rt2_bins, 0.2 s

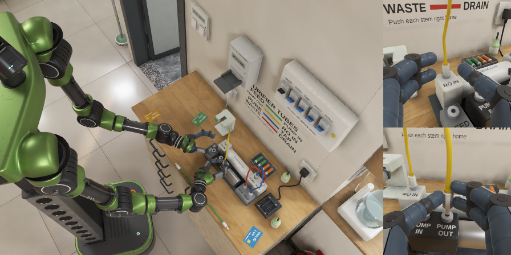R 661 -82 982, 88 47 -12, 48 -87 10, 7, tips 0 -11 144, 12 12 146, -12 12 146. L 641 32 1001, 100 -2 -9, -3 -99 -10, 25, tips 0 22 146, 12 -21 147, -12 -21 146. Base. Camera 397 -701 2511, 9 48 -87, 98 -22 -1

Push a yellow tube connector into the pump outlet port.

0 135 132 124 128 128 128 255 128 128 128 128 128 128 128 128 128 128 128 129 128 128 128 204 128 128 128 128 128 128 128 128 128 128 128 128
